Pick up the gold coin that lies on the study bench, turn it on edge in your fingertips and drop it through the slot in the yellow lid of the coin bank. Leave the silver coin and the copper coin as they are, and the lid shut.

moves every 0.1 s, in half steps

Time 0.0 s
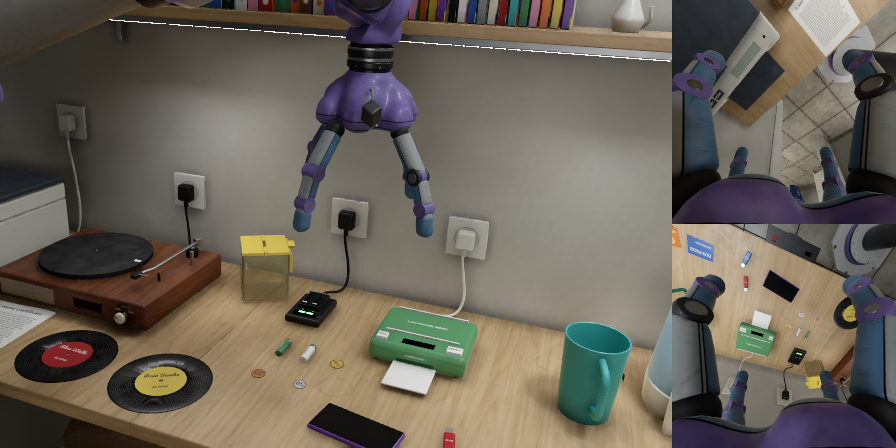C521 R515570457500600500430500572195t500390679i609500679m500609679r391500679 L289570531500600500594500465195t500610679i610500679m500390679r390500679

hold
Ri503500499r497500499
Ri513500494r487500494
Ri523500489r477500489
Ri526500486r474500486
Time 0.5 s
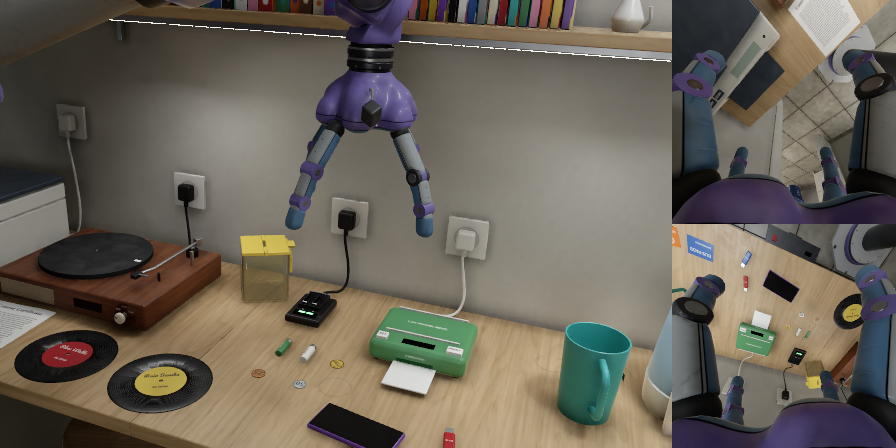C521 R515570457500600500430500572195t500390679i622500674m500609679r378500674 L289570531500600500594500465195t500610679i610500679m500390679r390500679

Ri521500486r479500486
Ri513500490r487500490
Ri505500496r495500496
Ri505500496r495500496
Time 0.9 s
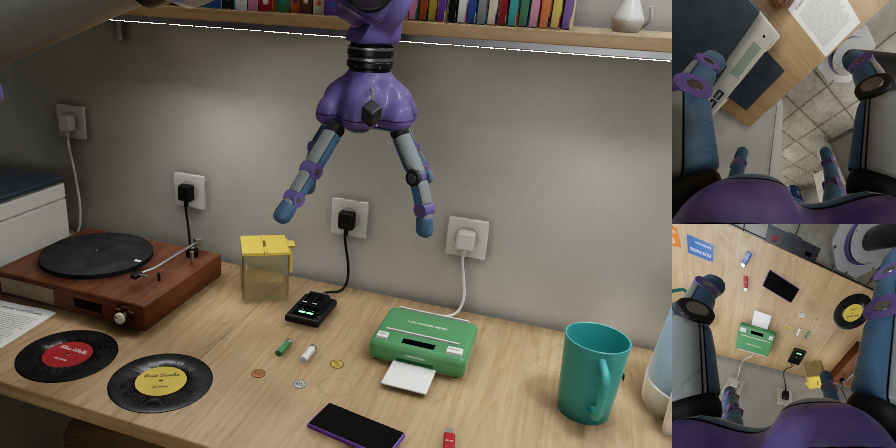C521 R515570457500600500430500572195t500390679i643500661m500609679r357500661 L289570531500600500594500465195t500610679i610500679m500390679r390500679

Rt500501500i504500496m500499500r496500496
R500512508t500512500m500488500
R498532522t500512500
R497532524t500510499m500489499
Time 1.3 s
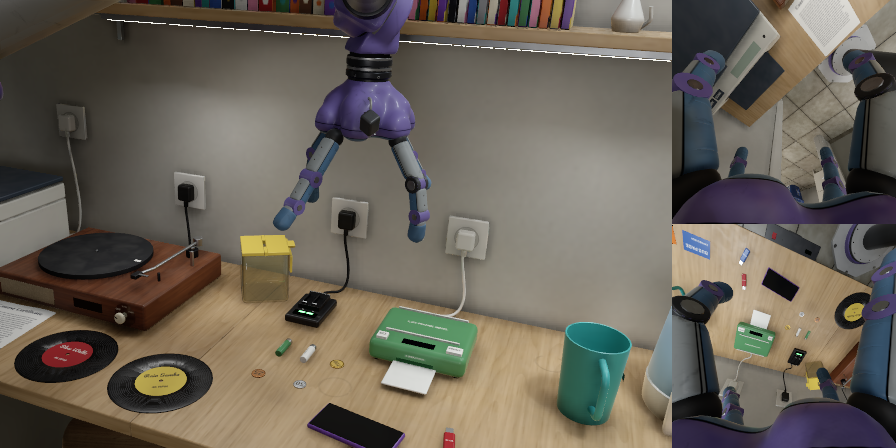C521 R515574460500600500430500572176t500402679i642500662m500598679r358500662 L289570531500600500594500465195t500610679i610500679m500390679r390500679

R499516512t500506500m500490500
Rt500505500m500489500
Rt500505500m500488500
Rt500507500m500489500
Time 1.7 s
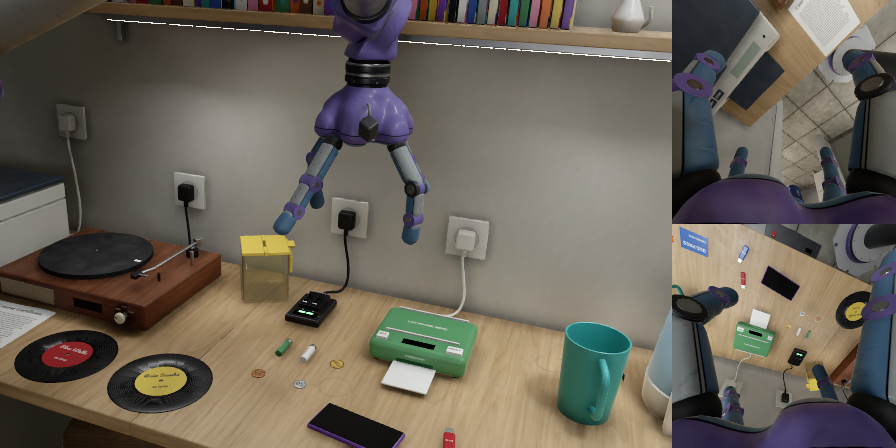C521 R515575460500600500430500572155t500409679i641500662m500584679r359500662 L289570531500600500594500465195t500610679i610500679m500390679r390500679

Rt500508500m500489500
Rt500508500m500488500
R502500501t500508500m500488500
R506500500500502500500t500508500m500488500
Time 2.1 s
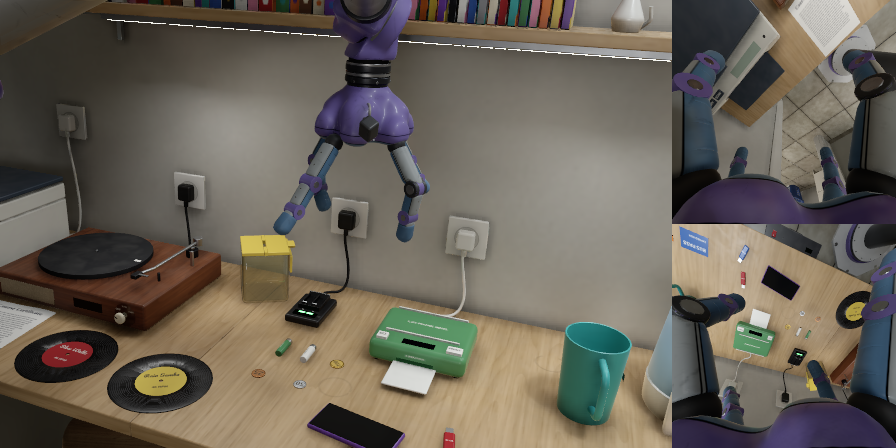C521 R515575460500600500430500572130t500420679i641500662m500570679r359500662 L289570531500600500594500465195t500610679i610500679m500390679r390500679

R509500496502504499500t500508500m500488500
R512500495502506499500t500508500m500488500
R514502496502508501500t500508500m500488500
R518502495502510499500t500511500m500488500
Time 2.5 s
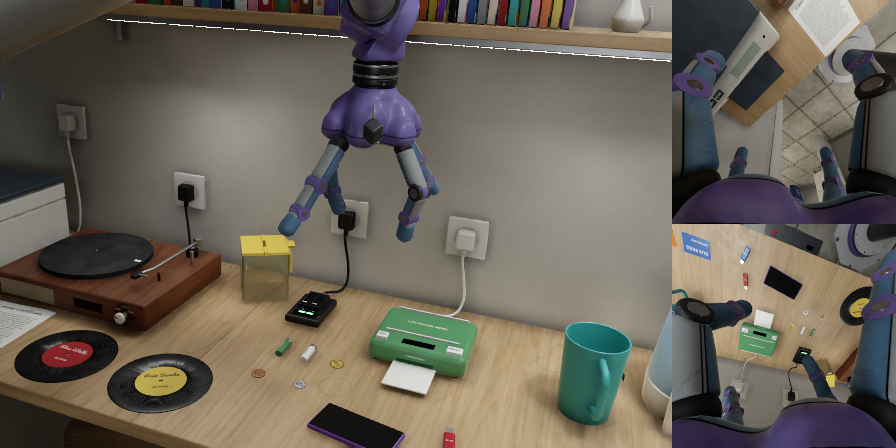C521 R518575460500600502434499575105t500430679i641500662m500556679r359500662 L289570531500600500594500465195t500610679i610500679m500390679r390500679

R521504493502510499500t500512500m500487499
R521504491502510499500t500512500m500487494
R523504492502512499500t500512500m500488489
R527506493504514499500t500512500m500487486
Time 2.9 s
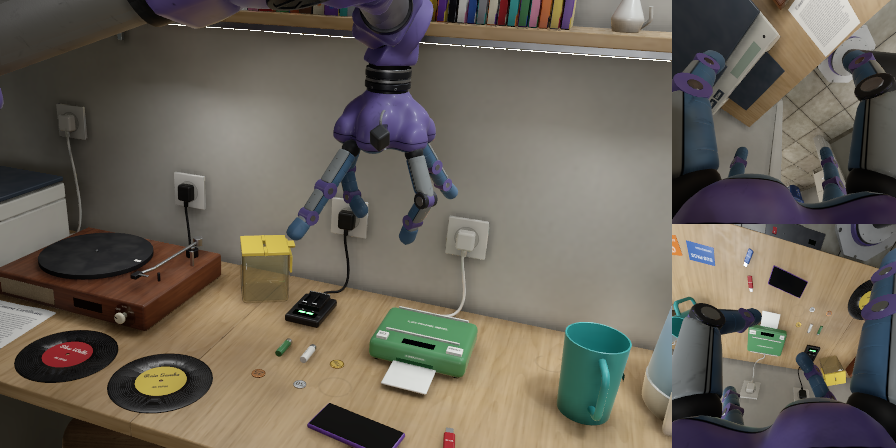C521 R522576458501600504441498581072t500446679i641500662m500539670r359500662 L289570531500600500594500465195t500610679i610500679m500390679r390500679

R530508490504516499500t500513496m500489490
R528510489502518499500t500513491m500496495
R530512490502518499500t500511489m500497498
R530516490504520499500t500511488m500497499
